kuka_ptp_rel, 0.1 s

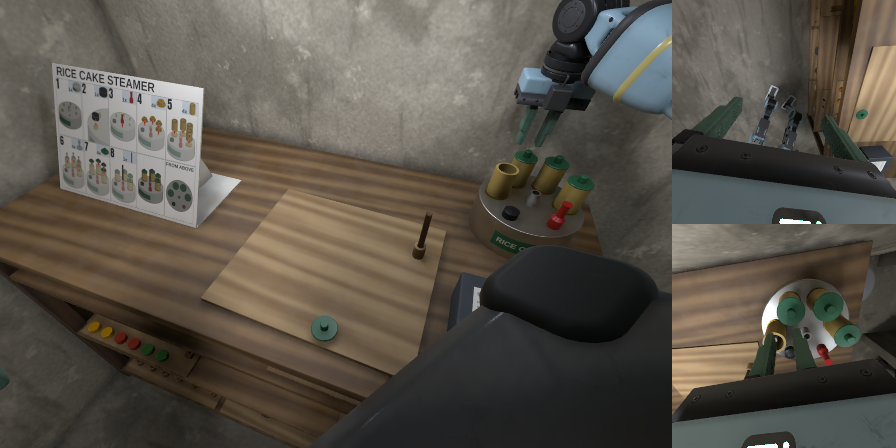R joints 86 83 -47 69 81 -103 35, 406 -692 205, 1 -1 -100, -77 -63 0, 24. L joints 141 44 -93 123 114 -92 96, 376 163 291, 0 0 -100, 28 -96 0, 110. Torso joints 426. Base. Head -36 45. Camera 169 -48 537, 57 -42 -71, -59 -81 0

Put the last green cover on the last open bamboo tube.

R: PTP_REL {A1 -1.30, A2 1.25, A3 0.03, A4 5.18, A5 2.09, A6 0.54, A7 4.41}
R: GRIP(29.6)
